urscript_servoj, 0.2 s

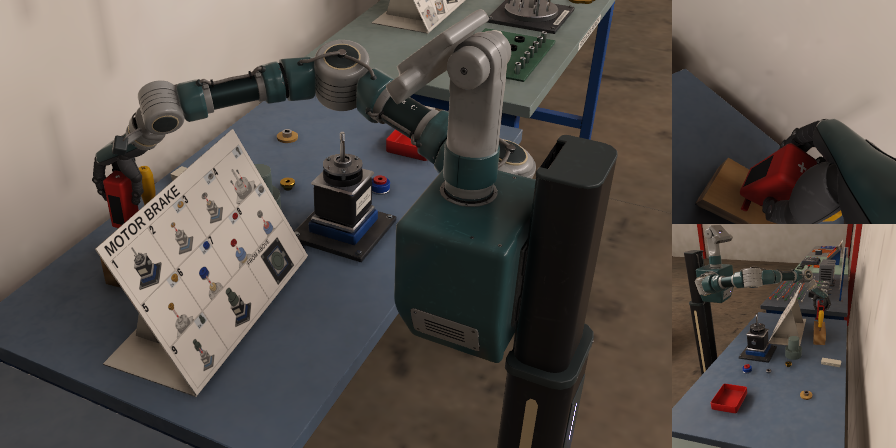R joints 105 15 -107 63 82 -57 49, 730 1 944, 1 1 -100, 99 10 1, 42, tips 15 18 124, 24 75 126, 6 75 125, -10 40 66, -21 39 59. Torso joints 579. Base. Camera -279 973 1803, 40 -71 -57, -88 -48 -2
servoj([1.8356, 0.2687, -1.8749, 1.1078, 1.4283, -0.9970, 0.8487])
rq_move(143)
set_thumb([0.015, 0.018, 0.124])
set_index([0.024, 0.075, 0.126])
set_middle([0.006, 0.075, 0.125])
set_ring([-0.010, 0.040, 0.066])
set_little([-0.021, 0.039, 0.059])
set_torso([0.579])
set_base([0.000, 0.000, 0.0000])

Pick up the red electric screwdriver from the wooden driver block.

rq_move(190)
set_thumb([0.015, 0.021, 0.124])
set_index([0.024, 0.069, 0.126])
set_middle([0.006, 0.073, 0.125])
set_ring([-0.010, 0.040, 0.065])
set_little([-0.021, 0.040, 0.059])
set_base([0.000, 0.000, -0.0004])
